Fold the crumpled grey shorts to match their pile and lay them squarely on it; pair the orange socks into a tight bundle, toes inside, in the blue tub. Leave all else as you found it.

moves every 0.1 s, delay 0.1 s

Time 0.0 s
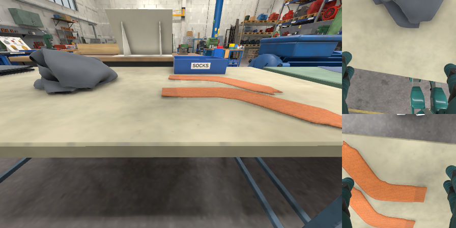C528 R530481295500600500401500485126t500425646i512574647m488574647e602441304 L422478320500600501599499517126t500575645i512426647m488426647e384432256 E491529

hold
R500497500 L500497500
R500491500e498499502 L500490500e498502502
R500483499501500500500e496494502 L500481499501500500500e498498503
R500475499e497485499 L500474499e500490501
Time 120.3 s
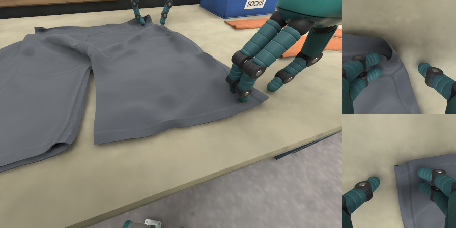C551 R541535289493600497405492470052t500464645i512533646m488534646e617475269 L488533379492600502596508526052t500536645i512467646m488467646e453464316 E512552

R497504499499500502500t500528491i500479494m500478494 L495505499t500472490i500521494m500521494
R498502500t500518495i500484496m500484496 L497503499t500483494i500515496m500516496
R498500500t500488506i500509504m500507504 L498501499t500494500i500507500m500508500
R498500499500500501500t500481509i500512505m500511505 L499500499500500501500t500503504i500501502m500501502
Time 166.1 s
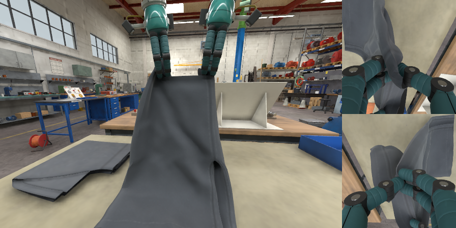C512 R531491338492598518472515405000t500498641i512507645m488508645e583466280 L499490342512598517490485598000t500502641i512492645m488492645e435456290 E505512

R500489494503500500500e506491497 L499489494502501500500
R499478488505500499500e512482494 L498478487504501500500
R499471484506500499500e513476492 L498471483506501500500
R499474483506499499500e512477492 L498475484506500500500
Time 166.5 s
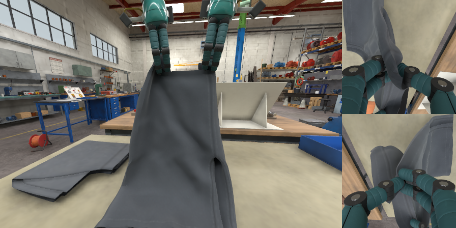C512 R530487336492597522472519406000t500498641i512507645m488508645e585463278 L499486339513597519491482598000t500502641i512492645m488492645e433453288 E505512

R499474484506499499500m500480490e512475490 L498474485506500500500
R499475485505500499500e510475489 L498474485506500500500
R499475485505500499500e509475489 L498474485506501500500
R499473484506499499500e508475488 L498474485505501500500
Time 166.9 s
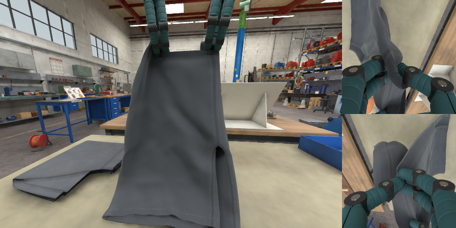C512 R530476330493595530473527408000t500498641i512508645m488508645e590453275 L498475333513595528490473596000t500502641i512492645m488492645e428448286 E505512

R499474484506499499500e507480490 L498475485505500500500
R499474485506500499500e504483491 L498474486506500500500
R500476491505500499500e500486494 L498477491505500500500
R500474496505500500500e499482492 L499475496505500500500
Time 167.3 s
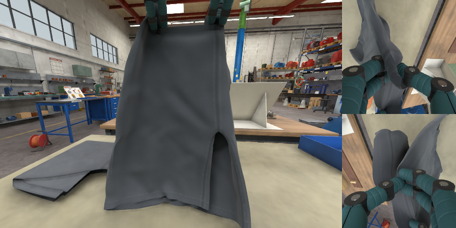C511 R529466324494592538474535410000t500498641i512507645m488508645e593444271 L498464327513592536491465593000t500502641i512492645m488492645e426443284 E505512

R500477499504501500500e499480490 L500477499504500500500
R500477499504501499500e498482491 L500477500504500500500
R500477499505500499500 L500477500505500500500
R500477500505500499500 L499478500505499500500
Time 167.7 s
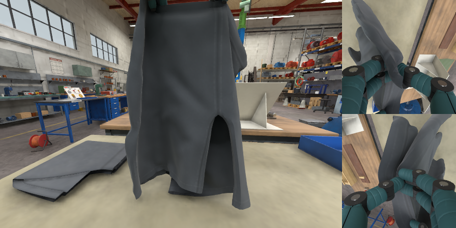C512 R529456323495590544473541413000t500498641i512507645m488508645e592437267 L498454326514590542491459591000t500502641i512492645m488492645e427438281 E505512

R501476499505500500500 L500477499505499500500
R500478498505500500500 L500478499505500500500
R501486499 L500486499503500500500
hold
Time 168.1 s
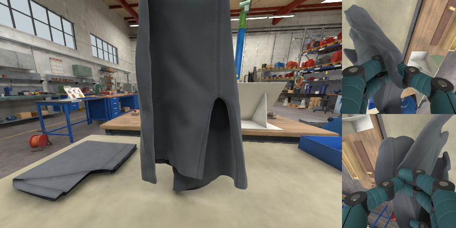C512 R529446323495586551473548416000t500498641i512507645m488508645e591433265 L498445326513587548490453588000t500502641i512492645m488492645e428433279 E505512

hold
hold
hold
R500499499
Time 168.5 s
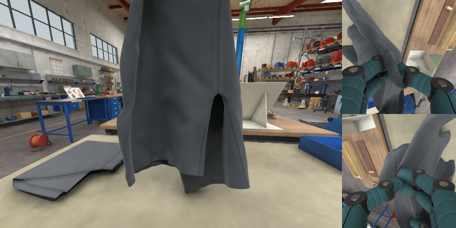C512 R529445323495586551473548417000t500498641i512507645m488508645e591432265 L498444326513586549490452587000t500502641i512492645m488492645e429433279 E505512

hold
hold
hold
hold
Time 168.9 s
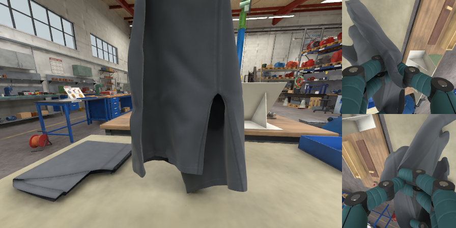C512 R529445323495586551473548417000t500498641i512507645m488508645e591432265 L498444326513586549490452587000t500502641i512492645m488492645e429433279 E505512

hold
hold
hold
hold
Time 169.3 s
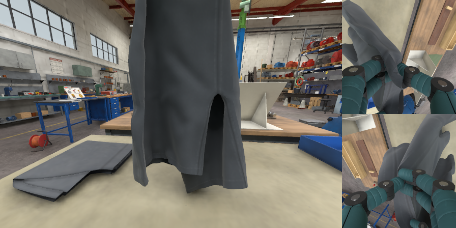C512 R529445323495586551473548417000t500498641i512507645m488508645e591432265 L498444326513586549490452587000t500502641i512492645m488492645e429433279 E505512

hold
hold
hold
hold
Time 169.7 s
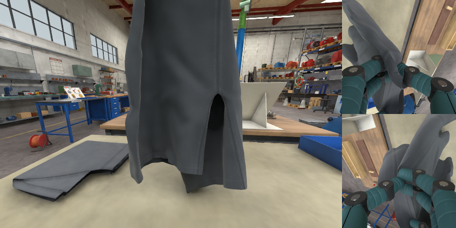C512 R529445323495586551473548417000t500498641i512507645m488508645e591432265 L498444326513586549490452587000t500502641i512492645m488492645e429433279 E505512

hold
hold
hold
hold
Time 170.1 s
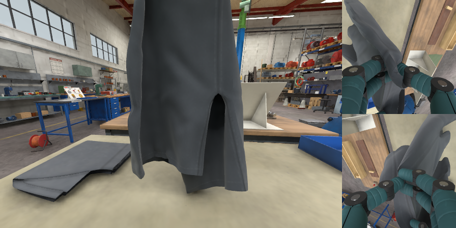C512 R529445323495586551473548417000t500498641i512507645m488508645e591432265 L498444326513586549490452587000t500502641i512492645m488492645e429433279 E505512

hold
hold
hold
hold
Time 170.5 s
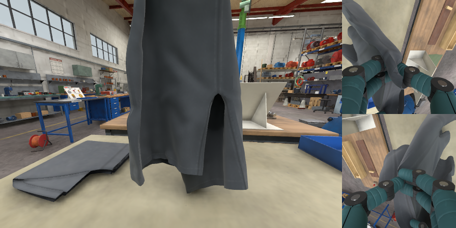C512 R529445323495586551473548417000t500498641i512507645m488508645e591432265 L498444326513586549490452587000t500502641i512492645m488492645e429433279 E505512

hold
hold
hold
hold
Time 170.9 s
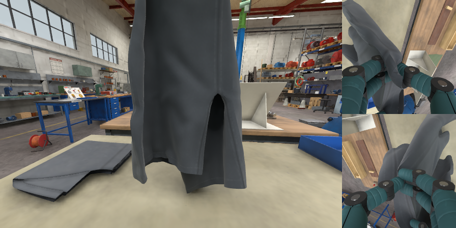C512 R529445323495586551473548417000t500498641i512507645m488508645e591432265 L498444326513586549490452587000t500502641i512492645m488492645e429433279 E505512

hold
hold
hold
hold
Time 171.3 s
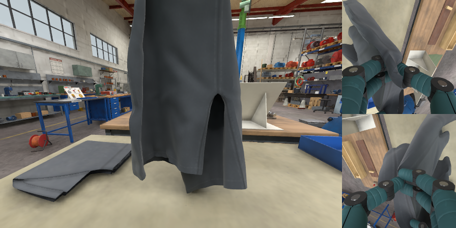C512 R529445323495586551473548417000t500498641i512507645m488508645e591432265 L498444326513586549490452587000t500502641i512492645m488492645e429433279 E505512

hold
hold
hold
hold
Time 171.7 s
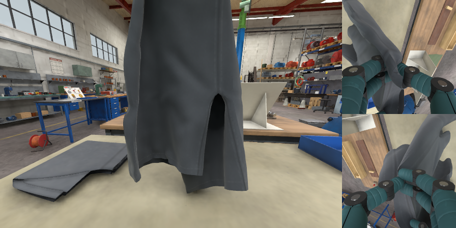C512 R529445323495586551473548417000t500498641i512507645m488508645e591432265 L498444326513586549490452587000t500502641i512492645m488492645e429433279 E505512

hold
hold
hold
hold
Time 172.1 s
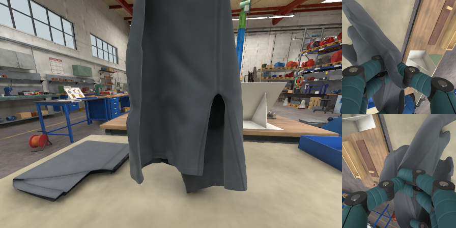C512 R529445323495586551473548417000t500498641i512507645m488508645e591432265 L498444326513586549490452587000t500502641i512492645m488492645e429433279 E505512

hold
hold
hold
hold
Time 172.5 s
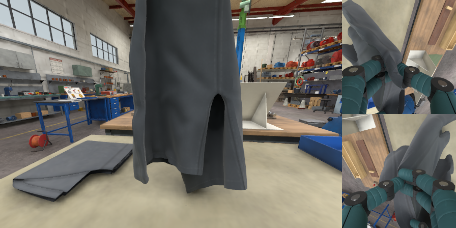C512 R529445323495586551473548417000t500498641i512507645m488508645e591432265 L498444326513586549490452587000t500502641i512492645m488492645e429433279 E505512

E495490
E487470
E480453
E480452
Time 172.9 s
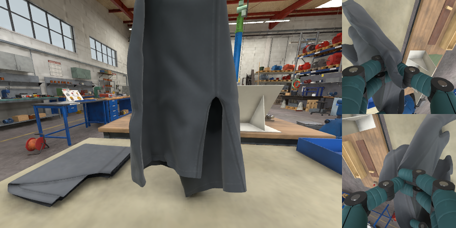C509 R528446323494586551475548416000t500498641i512507645m488508645e590433267 L496445326513586549488452587000t500502641i512492645m488492645e428433278 E504510

hold
hold
hold
hold
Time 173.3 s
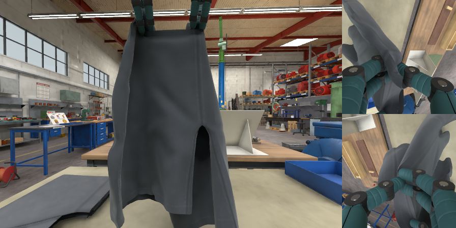C500 R521449325491586551480548415000t500498641i512507645m488508645e587437273 L489448326509586550482452586000t500502641i512492645m488492645e424437273 E500500

hold
hold
hold
hold
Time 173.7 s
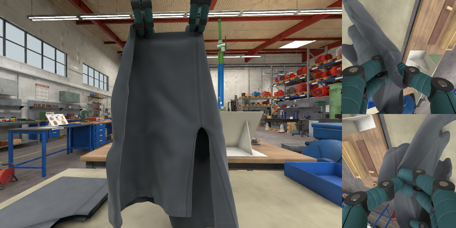C500 R521449326491586551480548415000t500498641i512507645m488508645e587437274 L489448326509586550482452586000t500502641i512492645m488492645e424437273 E500500

hold
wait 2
R496502500498500499500
R491504500497500499500
R488505500497500500500 L499500500
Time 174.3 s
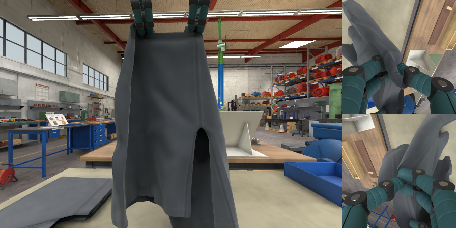C500 R520450326491587549481547414000t500498641i512507645m488508645e586437274 L489448326509586550482452586000t500502641i512492645m488492645e424437273 E500500

R488504500496500500500
R488505500496499500500
R489504500497499500500t500519488m500481491
R494503500t500508495i500491495m500491495
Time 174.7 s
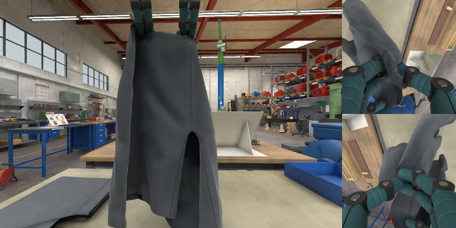C500 R515452326491589544481542411000t500498641i512507645m488508645e581437275 L489448326509586550482452586000t500502641i512492645m488492645e424437273 E500500

R498500500499500500500t500485503i500512501m500511501
Rt500469504i500526501m500526501
Rt500465504i500528501m500528502
Rt500476502i500521501m500521501
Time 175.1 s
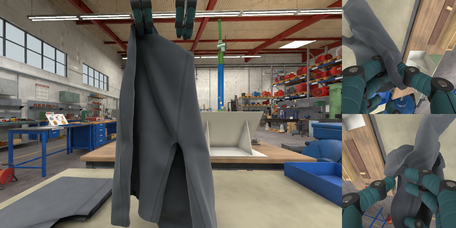C500 R514453326491590543481541411024t500480645i512521646m488521646e579437276 L489448326509586550482452586000t500502641i512492645m488492645e424437273 E500500

Rt500490500i500509500m500509500
Rt500498500
R501499500500500501500t500497500i500503500m500503500 L500498499
R505492499499499503500 L499495499502500500500
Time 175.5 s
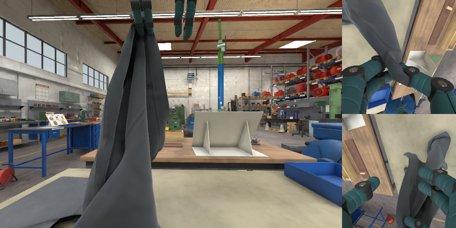C500 R514453326491590543481541411055t500463645i512535647m488536646e579437276 L489449326509586550482452586000t500502641i512492645m488492645e424437273 E500500

R509485499499498505500t500498500m500502500 L499491500504500500500
R511480498499498506500 L499489500505499500500
R511480498498498507500 L499488499505499500500
R510481499498498507500 L499488499505500500500
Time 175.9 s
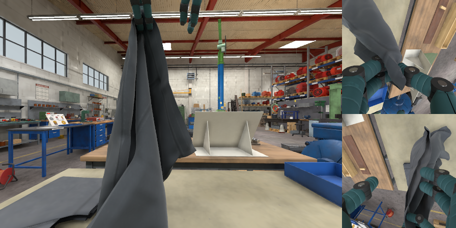C500 R517446325483590541480538410059t500461645i512538647m488538646e582437275 L488445326509583555482447583000t500502641i512492645m488492645e424436272 E500500

R511484499498498506500t500496500i500504500m500504500 L499489499505500500500
R519493498497498507500t500495500i500505500m500505500e520503495 L497490499504499500500
R528504497497497508500t500495500i500505500e534512494 L496490500503499500500
R534511497497496509500 L496490500503500500500
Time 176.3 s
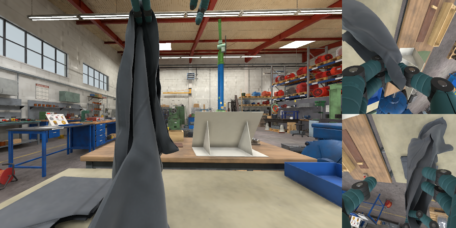C500 R524441324473589537479532407066t500458645i512541647m488541647e587436273 L487440326508580560481442579000t500502641i512492645m488492645e423434271 E500500

R533512496497496509500 L497490500503500500500
R532512496496496509500 L496490499503500500500
R532512496496496509500 L495490499503500500500
R533512496496497509500 L495490499503500500500
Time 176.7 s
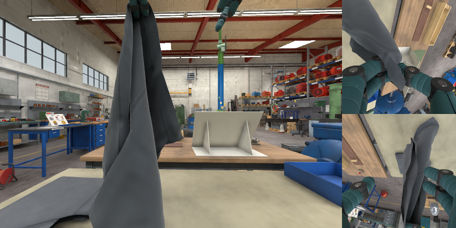C500 R537446323459586530481525405069t500456645i512543647m488542646e603445271 L486436326508577563481439577000t500502641i512492645m488492645e422433270 E500500

R533512496497497508500 L496490500503499500500
R532512497497496508500e526517486 L496491500503499500500
R529511497497496508500e523515485 L496491500
R518506498498498505500 L498494499501500500500
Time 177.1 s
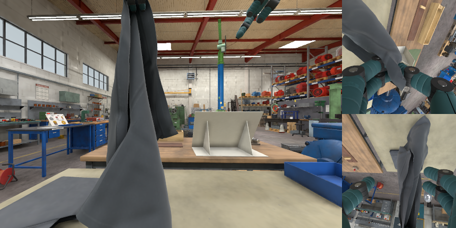C500 R551452321447581524483518403069t500456645i512543647m488542646e616454265 L484433326508574567480436574000t500502641i512492645m488492645e420432268 E500500

R507502499499499502500
L499501500
hold
hold
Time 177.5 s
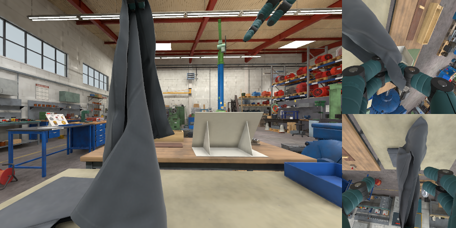C500 R554453321444580522484516403069t500456645i512543647m488542646e619456263 L483432326508574567480435574000t500502641i512492645m488492645e420432268 E500500

hold
hold
L500499499
hold
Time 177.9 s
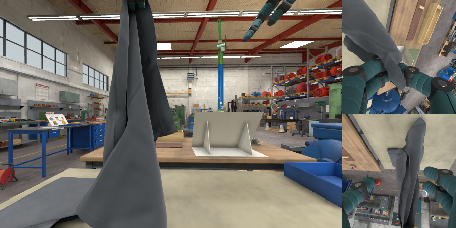C500 R554453321444580522484516403069t500456645i512543647m488542646e619456263 L483432326508574567480435574000t500502641i512492645m488492645e420432268 E500500

hold
hold
hold
hold
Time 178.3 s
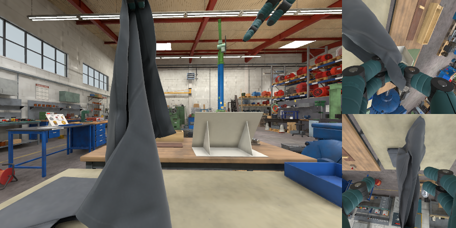C500 R554453321444580522484516403069t500456645i512543647m488542646e619456263 L483432326508574567480435574000t500502641i512492645m488492645e420432268 E500500

hold
hold
hold
hold
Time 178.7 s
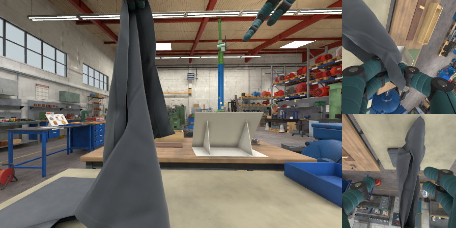C500 R554453321444580522484516403069t500456645i512543647m488542646e619456263 L483432326508574567480435574000t500502641i512492645m488492645e420432268 E500500

hold
hold
hold
hold
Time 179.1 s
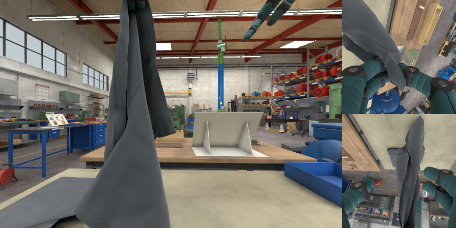C500 R554453321444580522484516403069t500456645i512543647m488542646e619456263 L483432326508574567480435574000t500502641i512492645m488492645e420432268 E500500

hold
hold
hold
hold
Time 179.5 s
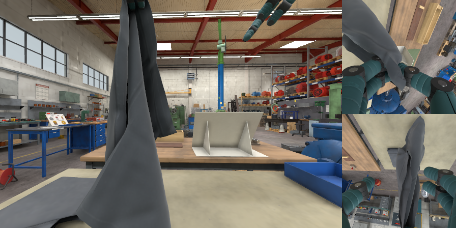C500 R554453321444580522484516403069t500456645i512543647m488542646e619456263 L483432326508574567480435574000t500502641i512492645m488492645e420432268 E500500

hold
hold
hold
hold
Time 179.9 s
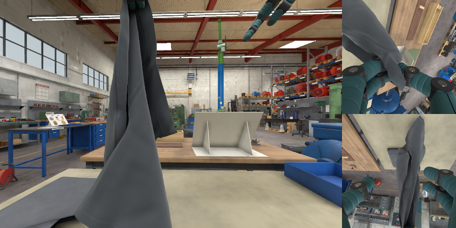C500 R554453321444580522484516403069t500456645i512543647m488542646e619456263 L483432326508574567480435574000t500502641i512492645m488492645e420432268 E500500

hold
hold
hold
hold
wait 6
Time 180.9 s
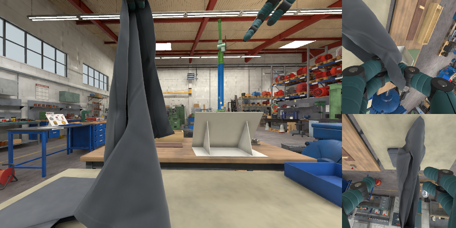C500 R554453321444580522484516403069t500456645i512543647m488542646e619456263 L483432326508574567480435574000t500502641i512492645m488492645e420432268 E500500

hold
hold
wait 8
R492515502499498506500t500502500i500498500m500498500
R484529504499497512500t500505500i500496500m500496500
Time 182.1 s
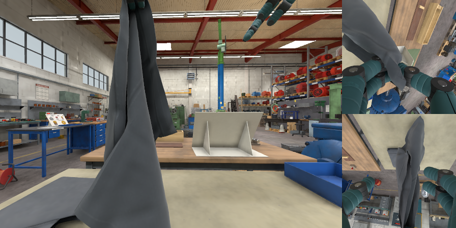C500 R554453321444580522484516403069t500456645i512543647m488542646e619456263 L483432326508574567480435574000t500502641i512492645m488492645e420432268 E500500

R482537506498496514500t500502500i500498500m500498500
R482535505498496514500t500507500i500495500m500495500e511531497 L501499500
R482535505499496515500t500499500i500499500m500501500
R482535505499497515500t500499500i500501500m500501500
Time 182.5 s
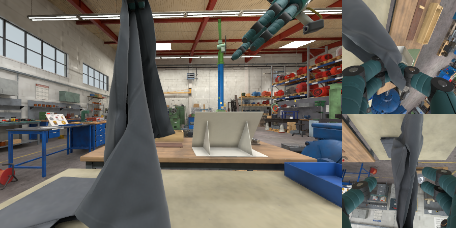C500 R546467323429568517487511401063t500460645i512540647m488540646e623469262 L483432326508574567480435574000t500502641i512492645m488492645e420432268 E500500

R482535505499496515500i500502500
R481536505498496514500
R481536505498496514500e498536501
R481536505499496514500
